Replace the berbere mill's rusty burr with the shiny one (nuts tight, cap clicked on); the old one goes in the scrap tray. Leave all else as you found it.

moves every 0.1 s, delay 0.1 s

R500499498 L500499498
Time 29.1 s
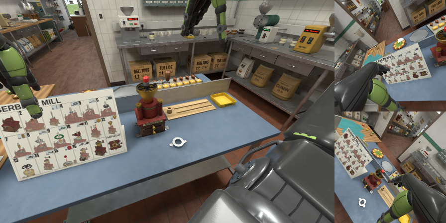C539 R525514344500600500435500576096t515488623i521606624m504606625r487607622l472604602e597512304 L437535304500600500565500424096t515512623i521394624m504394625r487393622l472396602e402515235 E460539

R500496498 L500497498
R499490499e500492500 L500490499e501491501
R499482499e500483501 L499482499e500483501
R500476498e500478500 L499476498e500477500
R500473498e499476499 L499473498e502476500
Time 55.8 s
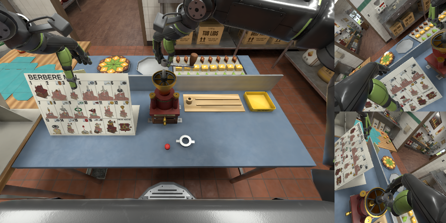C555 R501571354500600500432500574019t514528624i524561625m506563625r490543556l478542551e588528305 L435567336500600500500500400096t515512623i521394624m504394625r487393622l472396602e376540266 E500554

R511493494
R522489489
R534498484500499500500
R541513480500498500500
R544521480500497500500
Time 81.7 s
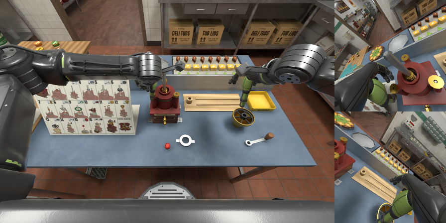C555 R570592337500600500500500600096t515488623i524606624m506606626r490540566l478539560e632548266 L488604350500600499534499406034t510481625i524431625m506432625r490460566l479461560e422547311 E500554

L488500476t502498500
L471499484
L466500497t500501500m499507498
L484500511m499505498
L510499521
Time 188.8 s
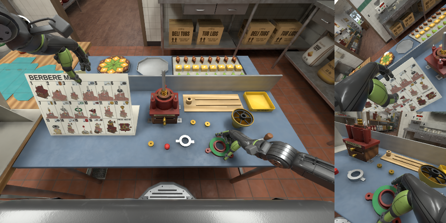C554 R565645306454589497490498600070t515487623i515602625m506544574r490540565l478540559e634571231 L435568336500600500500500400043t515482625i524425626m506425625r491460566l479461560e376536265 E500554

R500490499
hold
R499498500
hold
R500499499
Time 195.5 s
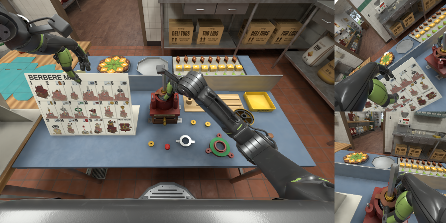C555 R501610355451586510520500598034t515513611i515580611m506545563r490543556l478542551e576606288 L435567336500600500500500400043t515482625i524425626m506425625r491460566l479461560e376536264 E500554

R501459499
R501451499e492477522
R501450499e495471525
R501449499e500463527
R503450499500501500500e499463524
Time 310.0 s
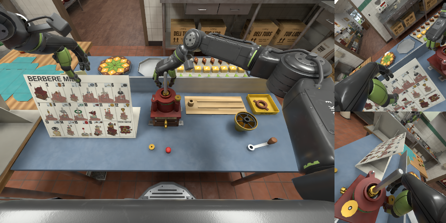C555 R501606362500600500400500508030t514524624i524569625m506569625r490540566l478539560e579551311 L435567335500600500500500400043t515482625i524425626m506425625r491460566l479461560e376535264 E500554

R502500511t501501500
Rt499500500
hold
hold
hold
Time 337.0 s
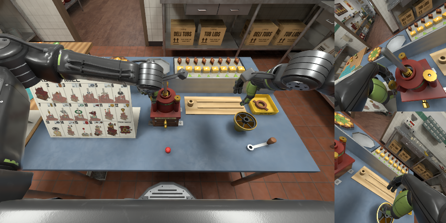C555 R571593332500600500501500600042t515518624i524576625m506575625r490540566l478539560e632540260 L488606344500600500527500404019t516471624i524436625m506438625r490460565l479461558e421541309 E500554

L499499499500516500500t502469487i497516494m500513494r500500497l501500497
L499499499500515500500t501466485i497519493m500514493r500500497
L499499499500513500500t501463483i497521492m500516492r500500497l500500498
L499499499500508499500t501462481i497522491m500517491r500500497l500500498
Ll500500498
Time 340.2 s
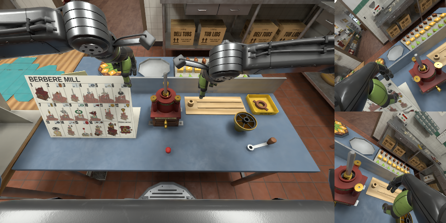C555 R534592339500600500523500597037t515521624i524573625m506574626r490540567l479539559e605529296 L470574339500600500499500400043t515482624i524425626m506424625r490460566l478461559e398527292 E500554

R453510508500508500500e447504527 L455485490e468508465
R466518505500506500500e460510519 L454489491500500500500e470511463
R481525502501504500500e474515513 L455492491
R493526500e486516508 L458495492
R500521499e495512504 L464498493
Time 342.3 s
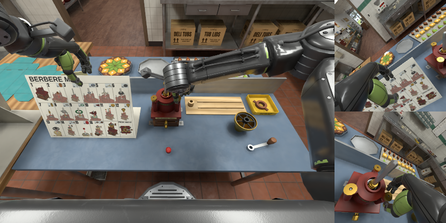C555 R515606343500600500535500594022t516530623i523568624m506567624r490540565l478539559e580535310 L437568333500600500500500400043t515482624i524425626m506424625r490460566l478461559e376535264 E500554

R493499494t503525491i499488497m499487496r500500497l501500497
R513499480t502515495i499492498m500491498
R529500483499500500500t498480506i501509503m500503502r500500502l500500502
R536501493t494472508i501510503r500500502l500500502e527497491
R525502505t487468508i500509503m498498500r500500502
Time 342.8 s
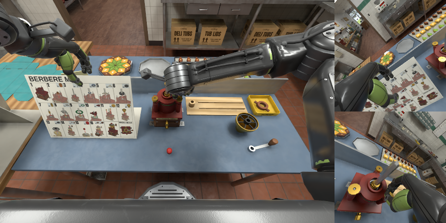C555 R517605340499600501533499594009t528544619i524565624m507570626r490540564l479539558e583536308 L438568332500600500500500400043t515482624i524425626m506424625r490460566l478461559e378535262 E500554

R503505516t482475504m499500500r500500502l500500501
R477504514t491489501i500501500
R468500501t500503500i500499500l500500501
R485500484t503509499i500499499
R510498475t503509499e513494496
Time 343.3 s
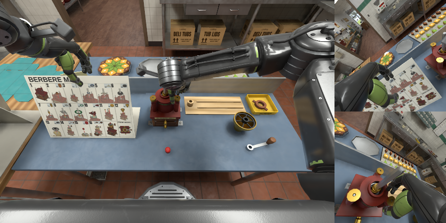C555 R511606344500600499534501594036t512518625i524570626m506569626r490540566l478539559e576537311 L437568333500600500500500400043t515482624i524425626m506424625r490460566l478461559e376535263 E500554

R530497484
R535499497t501502500m500493498
R517500512i499494500m500495499
R490499522m500499500
R471499514i500499500
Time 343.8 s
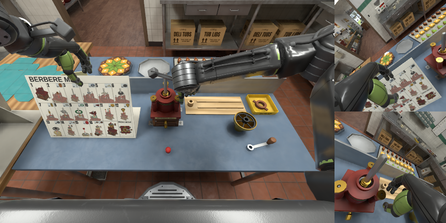C554 R519606344500600500535500594029t515524624i524569625m506568625r490540566l478539559e584536309 L437567333499600500499500400043t515482624i524425626m506424625r490460566l478461559e375535264 E500554

R468499499e470501508
R487499485t508507500e490496502
R512499476t502503500
R530498484
R534500497t499500500m499493498
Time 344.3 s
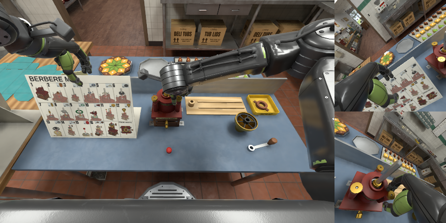C555 R515606340500600500534500594033t516525625i525571626m507576627r490540566l478539559e579535310 L437568333500600500500500400043t515482624i524425626m506424625r490460566l478461559e377535263 E500554

R516500512m500495499
R490499521m500499500
R472499513
R469499499t503501500m500501500e470500508
R486499485t509506500e489495502
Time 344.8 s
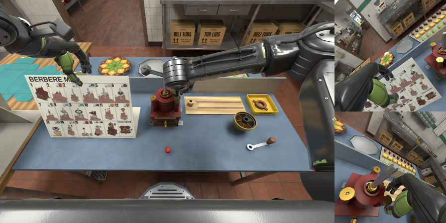C555 R513606345500600499534501594032t511521625i524569625m506568626r490540566l478539559e579537311 L437568333500600500500500400043t515482624i524425626m506424625r490460566l478461559e376535264 E500554

R511499476t503502500e511497497
R530499484e528498492
R535499498t499500500m499492498
R517500512m500494498
R490498521m500499500
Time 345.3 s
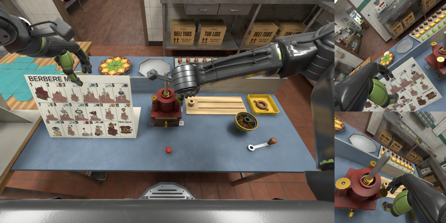C555 R521605341500600500535500594029t515525625i524569625m506569625r490540566l478539559e585535308 L437567332499600500500500400043t515482624i524425626m506424625r490460566l478461559e376535264 E500554

R472500513
R468499499
R485499485t510505500e488498503
R511500476e510496497
R530499485t501501500e527495492
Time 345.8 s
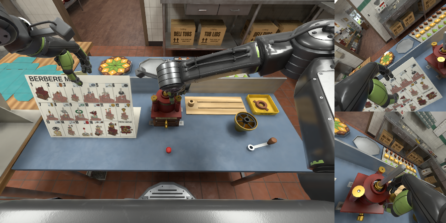C555 R512606342500600500534500594031t515525625i524569625m507573626r490540566l478539559e577536311 L437568333500600500500500400043t515482624i524425626m506424625r490460566l478461559e377535263 E500554

R536500497t499500500m499492498
R517499511
R491498521
R476500512m500501500
R475499498m500501500
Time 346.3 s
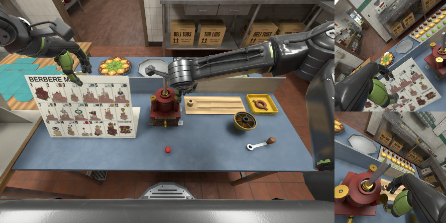C554 R517606346500600499535501594032t510521625i524569625m507568625r490540566l478539559e582535310 L437567333499600500500500400043t515482624i524425626m506424625r490460566l478461559e375535264 E500554

R490499492t508505500
R509499490
R513499493t501501500
R507499496
R502499498t499500500
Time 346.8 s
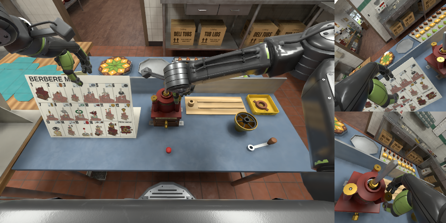C555 R516606342500600500535500594029t516525625i524569625m507569625r490540566l478539559e581536310 L437568333500600500500500400043t515482624i524425626m506424625r490460566l478461559e376535264 E500554

hold
hold
hold
Rt500506500i500495500m500495500
R502500500
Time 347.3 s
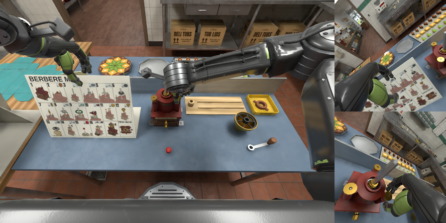C555 R516606342500600500535500594028t515525625i524569625m507569625r490540566l478539559e581536310 L437568333500600500500500400043t515482624i524425626m506424625r490460566l478461559e376535264 E500554

Ri500495500m500495500
Rt500500499i500501500m500495500
Rm500497500
R501500498500501500500t501517495i499491498m499493497r500500498l500500499
R501500498500507500500t503529490i498485496m499488494r500500497l501500497
R501499499500513500500t502522494i498489497m499491496e489498503
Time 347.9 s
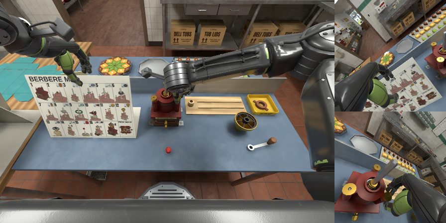C555 R516606342500600500535500594021t515529624i524566625m506563626r490540566l478539559e580536310 L437568333500600500500500400043t515482624i524425626m506424625r490460566l478461559e376535264 E500554

R501499499500516500500t503523492i498487496m500491496r500500497
R501499500500516500500t505526490i497485495m500489495r500500497l501501498
R501499500500515500500t506528489i497484495m500488495l501500498
R501499499500513500500t508532486i497483494m499486493r500500497l500500498
R501499499500508500500t509536483i497481493m499484492r500500497l500500498
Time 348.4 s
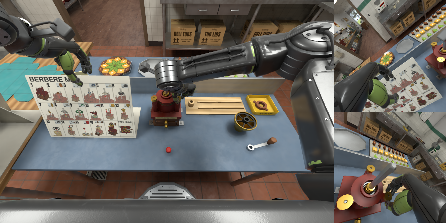C555 R516606342500600499559500581017t512531624i524564625m506562625r490540561l479540555e574537312 L437568333500600500500500400043t515482624i524425626m506424625r490460566l478461559e377535264 E500554

Rt510539480i496479491m499483491l500500498
Rr500501497l500501498
Rt511538481l500501498
Rt508530487i497484494m500487494
Rt503511497i499494498m500496498r500500501l500500501
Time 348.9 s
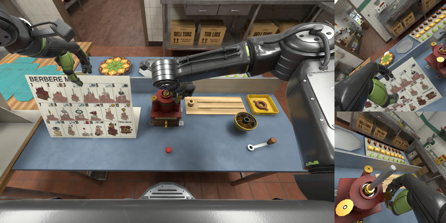C555 R516606342500600499564500577015t511532624i524564625m505561624r491541557l479540552e572538312 L437568333500600500500500400043t515482624i524425626m506424625r490460566l478461559e376535264 E500554

Rt500499500i501501500m500501500
Rt500497500i500503500m500503500r500499501
Rt500496500i500505500m500505500r500499501l500499500
Rt502487500i500513500m501514501r500500503l501499502
Rt503486500i500509500m501511501r500500504l501498503
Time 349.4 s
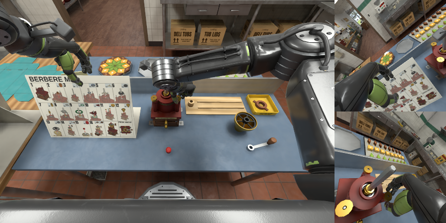C555 R516606342500600499564500576024t511528624i524569625m505566624r491540559l478540553e572538312 L437568333500600500500500400043t515482624i524425626m506424625r490460566l478461559e376535264 E500554

R501499499t503491500i499505500r500499503l500499505
Rt502498500r500500502l500500503
Rr499500502l500500503
Rt501502500
Rr500500502
R501497499r500500502l500501501
R501488499
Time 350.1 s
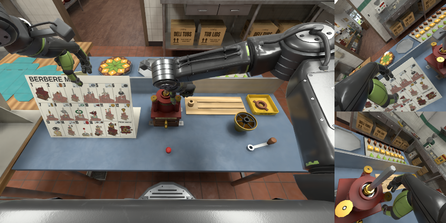C555 R516606342500600499564500576042t515518624i524576625m506575625r490540564l479538559e572538312 L437568333500600500500500400043t515482624i524425626m506424625r490460566l478461559e376535264 E500554

R501477499r500501501
R502471499501495501500
R503470501500488501500e514481493
R505475506500479500500
R508483511500472500500
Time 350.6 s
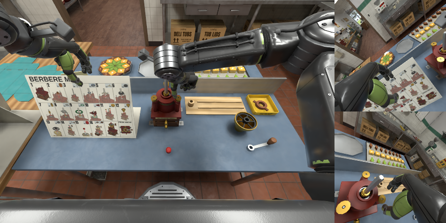C555 R516595343500600500558500582042t515518624i524576625m506575625r490540566l479539560e576531310 L437568333500600500500500400043t515482624i524425626m506424625r490460566l478461559e376535264 E500554

R506489514500469500500
R503493516501468500500
R499497515501468500500e522504492
R497499514500468500500e518505493
R494500513500469500500e514507495
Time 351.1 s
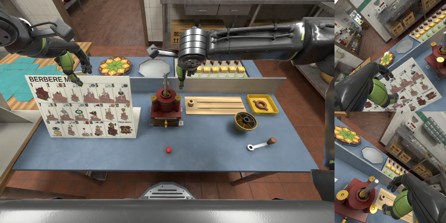C555 R517590351500600500504500600042t515518624i524576625m506575625r490540566l479539560e590530305 L437568333500600500500500400043t515482624i524425626m506424625r490460566l478461559e376535264 E500554

R493501512500469501500e511510497
R491501511501468501500e507510499
R491502511501468501500
R490504510500469500500
R489504509500469500500
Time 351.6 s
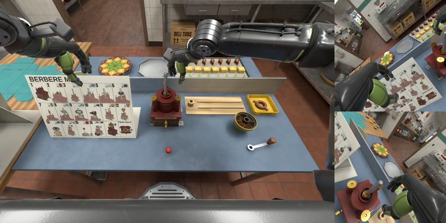C555 R513591358500600500447500585042t515518624i524576625m506575625r490540566l479539560e595535304 L437568333500600500500500400043t515482624i524425626m506424625r490460566l478461559e376535264 E500554

R488504508501468501500
R488506508501468501500
R487508508501468500500
R487510507501469500500
R490516504500473500500
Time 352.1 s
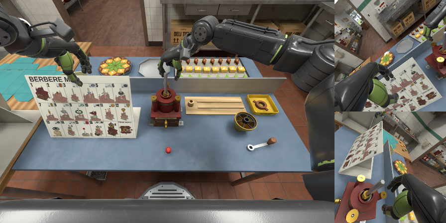C555 R506594363500600500408500540042t515518624i524576625m506575625r490540566l479539560e588545309 L437568333500600500500500400043t515482624i524425626m506424625r490460566l478461559e376535264 E500554

R493521502500479500500
R497523500501487500500e486513503
R501520499e493509502
R502511499
R501503499
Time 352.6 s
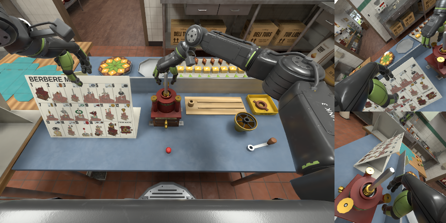C555 R502605365500600500400500509042t515518624i524576625m506575625r490540566l479539560e579555311 L437568333500600500500500400043t515482624i524425626m506424625r490460566l478461559e376535263 E500554

hold
hold
R501499500500500499500t500504500i500495500m500495500
R502499498
R500499487i500495500m500495500
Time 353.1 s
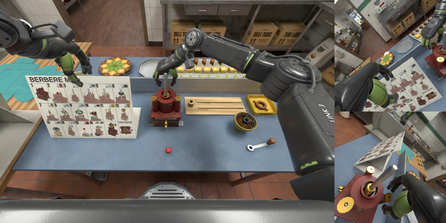C555 R502607365500600500400500509041t515519624i524575625m506575625r490540566l479539560e578555311 L437568333500600500500500400043t515482624i524425626m506424625r490460566l478461559e376535263 E500554

R500499479t500503500i500497500m500497500
R508498493t500499500i500499500m501500500
R516498516t501510499i500495499m500495499r500500499l500500499
R507499529t500502500i500499500m500499500r500500501l500499500
R494500529t500511498i499495499m499490497r500500499l500500499
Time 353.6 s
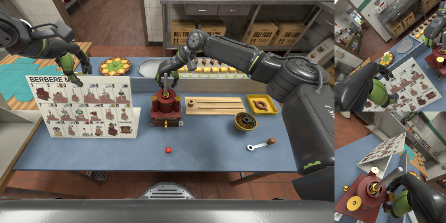C555 R504606364500600500400500509033t515523624i524569625m507574626r490540566l479539559e581556311 L437568333500600500500500400043t515482624i524425626m506424625r490460566l478461559e376535264 E500554

R485501508t501518494i498486497m500488496r500500497l501500497
R482500482t499497501i500500501m500501500r499500500l501500500e501496500
R495498468i501505501m500505502r500500501
R507498465t507489503l500500502
R516499484t515497502r500500501
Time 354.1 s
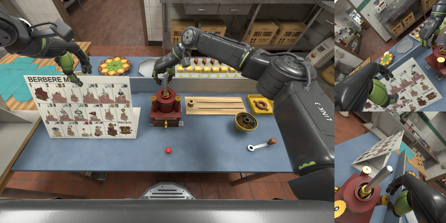C555 R500606364501600501400501509026t503525623i524566625m506566624r490540565l479539559e577554311 L437568332500600500500500400043t515482624i524425626m506424625r490460566l478461559e376535262 E500554

R519498513t506501500
R507499530t500502500
R494501531m500494498
R485501509i499497500
R482499482m500499500e501495500
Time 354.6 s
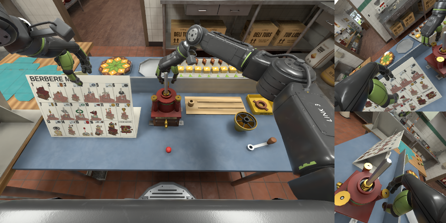C555 R503606370500600500400500509031t516524625i524570625m506569625r490540566l479539559e574556313 L437568333500600500500500400043t515482624i524425626m506424625r490460566l478461559e376535264 E500554

R495497468
R509497467
R517498487t508507499
R520499515t502503500
R507500530t500501500
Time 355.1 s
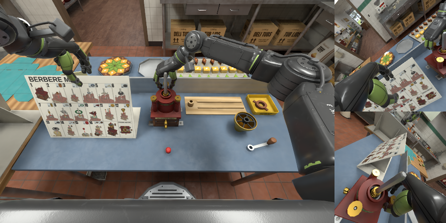C555 R503606361500600501400500509030t515524625i524569626m506569625r490540566l479539559e582554311 L437567332500600500500500400043t515482624i524425626m506424625r490460566l478461559e376535264 E500554

R494501531
R485500509
R482499482
R495497468e522495495
R509498467e529495493
